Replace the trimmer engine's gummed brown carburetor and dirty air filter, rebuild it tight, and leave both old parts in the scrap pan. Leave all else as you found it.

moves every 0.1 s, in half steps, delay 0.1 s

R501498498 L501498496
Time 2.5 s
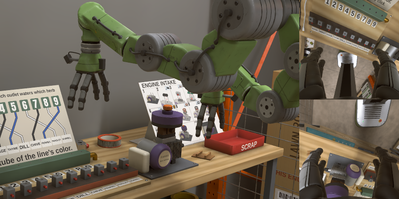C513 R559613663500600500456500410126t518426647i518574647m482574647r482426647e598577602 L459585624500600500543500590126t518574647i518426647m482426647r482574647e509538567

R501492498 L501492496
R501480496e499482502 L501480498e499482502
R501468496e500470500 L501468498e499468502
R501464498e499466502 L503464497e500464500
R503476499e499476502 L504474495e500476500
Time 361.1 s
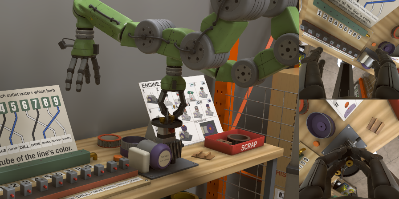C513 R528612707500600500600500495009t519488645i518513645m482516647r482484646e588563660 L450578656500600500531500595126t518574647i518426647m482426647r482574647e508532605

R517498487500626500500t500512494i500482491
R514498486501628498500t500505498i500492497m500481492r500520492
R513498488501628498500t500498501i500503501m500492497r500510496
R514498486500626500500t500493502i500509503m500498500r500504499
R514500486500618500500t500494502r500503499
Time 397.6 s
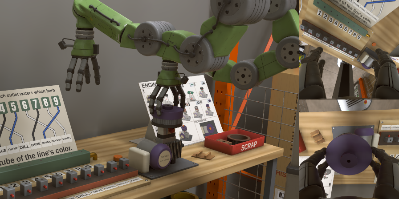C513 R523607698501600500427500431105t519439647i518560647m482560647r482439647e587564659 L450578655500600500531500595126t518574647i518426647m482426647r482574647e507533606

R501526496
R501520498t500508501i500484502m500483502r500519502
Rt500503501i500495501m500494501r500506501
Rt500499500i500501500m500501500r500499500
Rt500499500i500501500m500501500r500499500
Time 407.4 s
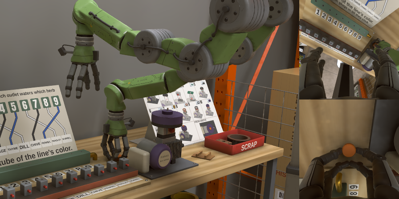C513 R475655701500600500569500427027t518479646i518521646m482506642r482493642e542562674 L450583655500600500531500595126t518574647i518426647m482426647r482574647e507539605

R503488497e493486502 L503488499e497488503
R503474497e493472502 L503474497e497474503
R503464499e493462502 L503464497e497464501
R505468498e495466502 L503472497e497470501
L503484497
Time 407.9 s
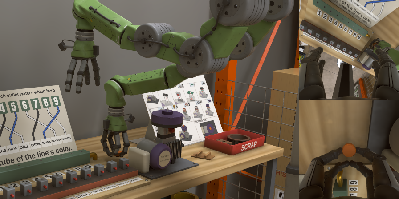C513 R475651701500600500569500427027t518479646i518521646m482506642r482493642e542558674 L450578655500600500531500595126t518574647i518426647m482426647r482574647e508534605

hold
hold
hold
hold
R505468498500484500500
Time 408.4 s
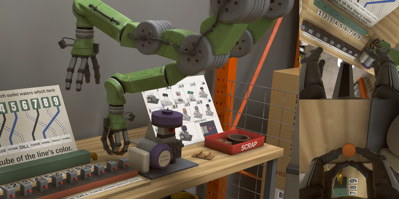C513 R475650701500600500569500427027t518479646i518521646m482506642r482493642e542556674 L450577655500600500531500595126t518574647i518426647m482426647r482574647e508532605

R510438497500466500500
R516408497502442501500
R522392497501424498500
R531384496501412498500
R542386496501410498500
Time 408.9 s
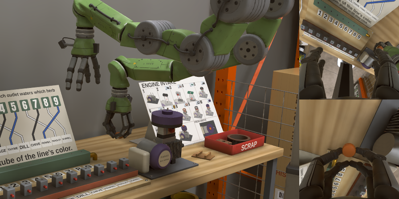C513 R479627700499600501596501471027t518479646i518521646m482506642r482493642e551556671 L450577655500600500531500595126t518574647i518426647m482426647r482574647e507532605

R553394494499410497500
R564398493499410497500
R576408491499410497500
R588416492499410497500
R599430491499410496500e569476480
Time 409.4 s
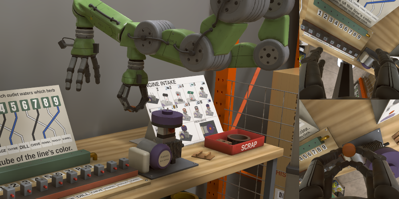C513 R493605699498600500591502541027t518479646i518521646m482506642r482493642e563550667 L450577655500600500531500595126t518574647i518426647m482426647r482574647e507532605

R608446490499410496500e573496475
R612466490499410496500e578512473
R612484490499414496500e577516470
R595500490499434496500e563520472 Le497498501
R571512492499456497500
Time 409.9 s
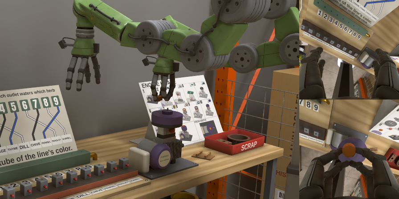C513 R520595697498600500538500593027t518479646i518521646m482506642r482493642e584550660 L450577655500600500531500595126t518574647i518426647m482426647r482574647e507532605

R540512495499478497500
R518506498499490497500
hold
L501500498
R503498497501500498500
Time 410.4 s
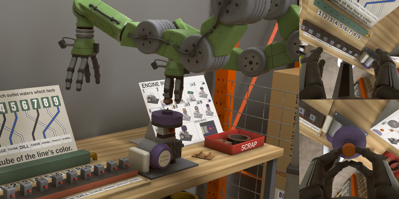C513 R527597697500600499524501597027t518479646i518521646m482506642r482493642e591552656 L450577655500600500531500595126t518574647i518426647m482426647r482574647e507532605

R503498497
hold
hold
hold
hold
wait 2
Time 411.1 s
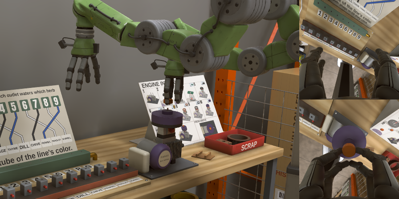C513 R528597697500600499524500597027t518479646i518521646m482506642r482493642e591552657 L450577655500600500531500595126t518574647i518426647m482426647r482574647e507532605

R501500496
hold
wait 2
R500508500
R500518500
R500520500
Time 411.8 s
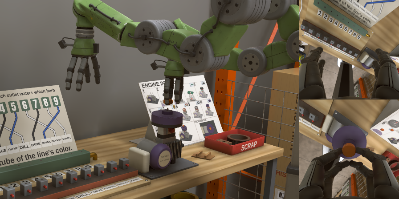C513 R527598697500600499524500597027t518479646i518521646m482506642r482493642e591553657 L450577655500600500531500595126t518574647i518426647m482426647r482574647e507532605

R501514498
R503506499
R503502497
hold
hold
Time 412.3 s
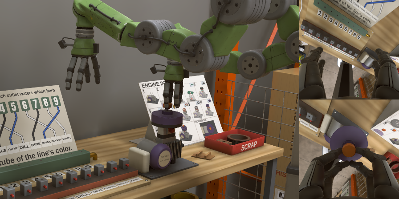C513 R527601697500600499524500597027t518479646i518521646m482506642r482493642e591555656 L450577655500600500531500595126t518574647i518426647m482426647r482574647e507532605

R501504498
R501508498500508500500
R497506490500550500500
R493502485502594501500
R489502483500620500500
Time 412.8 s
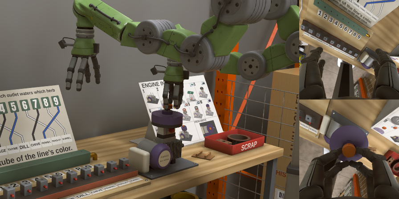C513 R527602696500600499536500593027t518479646i518521646m482506642r482493642e591556656 L450577655500600500531500595126t518574647i518426647m482426647r482574647e507532606

R486500486500626500500
R483500489500628500500
R481502493500628500500e483514507
R482500498500628500500e482504508
R482500502500628500500e481500510
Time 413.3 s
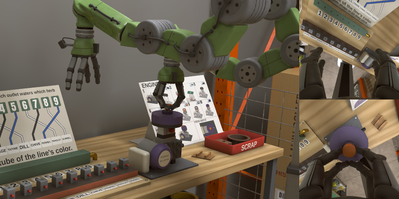C513 R523602693500600500600500501027t518479646i518522646m482506642r482493642e588562658 L450577655500600500531500595126t518574647i518426647m482426647r482574647e507532606

R483500507500628500500e480502510
R486500510500626500500e481500510
R489500513500626500500e483504511 Le497498501
R493500514500626500500e486500510
R496500516500626500500
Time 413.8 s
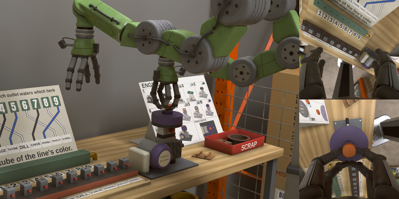C513 R519602696500600500554500416027t518479646i518522646m482506642r482493642e584562660 L450577655500600500531500595126t518574647i518426647m482426647r482574647e507532605

R500500517500626500500t500513496i500479492e490502509
R505500517502626501500e495502509
R509500516502626501500e498500506
R512500513500626500500e501502504
R516500510500626500500e505500504
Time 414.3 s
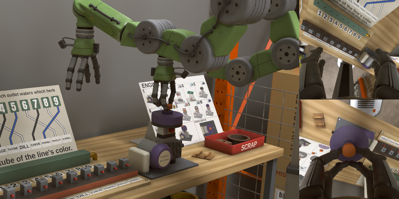C513 R519602700501600501448501414027t518479646i518521646m482506642r482493642e582562662 L450577655500600500531500595126t518574647i518426647m482426647r482574647e507532605

R519500507500626500500e508502501
R520500503502626501500e511502500
R522500499502626501500e512502496
R521500495500626500500e513502494
R519500490500626500500e513502492
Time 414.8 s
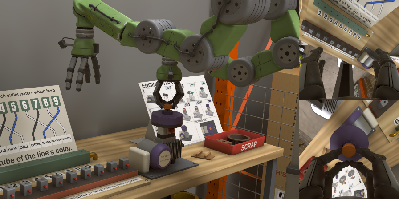C513 R523602703501600500400501508027t518479646i518521646m482506642r482493642e585562661 L450577655500600500531500595126t518574647i518426647m482426647r482574647e507532605

R517500487500626500500e514502490
R515500482502626501500e512506490
R511500481502618501500
R505500485500576500500
R503500492500530500500
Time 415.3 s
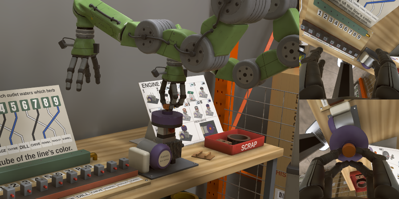C513 R527602700500600500462500593027t518479646i518521646m482506642r482493642e588564659 L450578655500600500531500595126t518574647i518426647m482426647r482574647e507532605

R501500496500506500500
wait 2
Rt500510497i499484495m500498499r500502499
Rt500503499i500494499m500499500r500501500
Rt500499500i500501500m500501500r500499500
Rt500499500i500501500r500499500
Rt500498500i500501500m500502500r500498500
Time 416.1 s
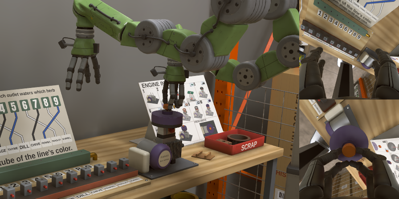C513 R528602699500600499475500597030t518478646i518523646m482507642r482492642e589565658 L450577655500600500531500595126t518574647i518426647m482426647r482574647e507532605

Rt500498500i500501500m500503500r500497500
R501498498t500495500i500505500m500509502r500492502
Rt500496500i500506500m500514503r500487503
Rt500498500i500504500m500514504r500486504
Ri500499500m500511503r500489503
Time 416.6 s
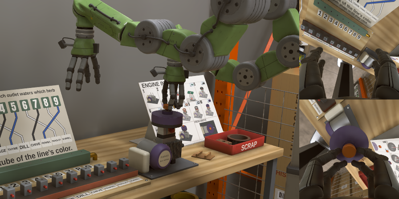C513 R527603699500600500475500597039t518473646i518527646m482515643r482485643e588565658 L450577655500600500531500595126t518574647i518426647m482426647r482574647e507532605

R500498500500492500500i500498500
R498496506500450500500r500497501
R494494511500404500500m500502500r500498500
R491494514500380500500
R488496510500376500500r500499500
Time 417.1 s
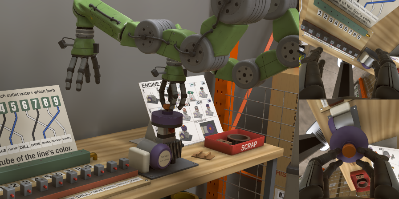C513 R527602700500600499445501583038t518473646i518527646m482526646r482474647e588562659 L450577655500600500531500595126t518574647i518426647m482426647r482574647e507532605

R485498507500374500500
R482498502500374500500
R482498498499374502500
R483498494499374502500
R484498490501374503500e491492501
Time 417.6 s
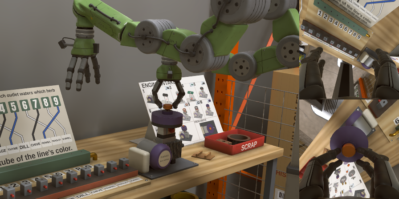C513 R522602702501600499403501477038t518473646i518527646m482527646r482473646e584556661 L450577655500600500531500595126t518574647i518426647m482426647r482574647e507532605

R488498487502374501500e491500501
R491498484500376500500e494504500
R492498482500374500500e496500499
R497500480500374500500e499502496
R501500479500374500500e504504495
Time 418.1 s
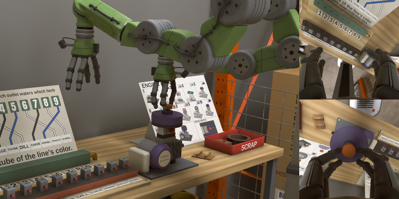C513 R519602699500600500467500405038t518473646i518527646m482527646r482473646e584556660 L450577655500600500531500595126t518574647i518426647m482426647r482574647e507532605

R506498479500374500500e506506494
R507496481499376502500e509504493
R512500483500374500500e512504491
R516500485500374500500e513504492
R519500488500374500500e513504492
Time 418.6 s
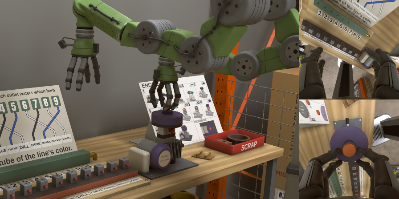C513 R520602695500600500570501429038t518473646i518527646m482527646r482473646e586557658 L450577655500600500531500595126t518574647i518426647m482426647r482574647e507532605

R520498492500374500500e510506495 Le497498501
R520498497500374500500e510504495
R521498501500374500500e508504496 Le497496501
R519498507500374500500e507500498
R518500509500374500500t501503500i500498500m500498500r500503500e504498501
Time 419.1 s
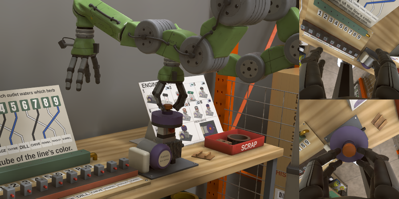C513 R525602694499600500591501543038t518473646i518527646m482527646r482473646e590558656 L450577655500600500531500595126t518574647i518426647m482426647r482574647e507531605

R513500511500374500500t501505500i500495500m500496500r500505500e501496503
R510500512500382500500t500505500e499496504
R507498509500424500500t500505500i500495500m500496500r500505500e497496503
R504498501500478500500t499500500i500501500m500496500r500504500
R498498493500544500500t500501500i500498500m500499500r500501500
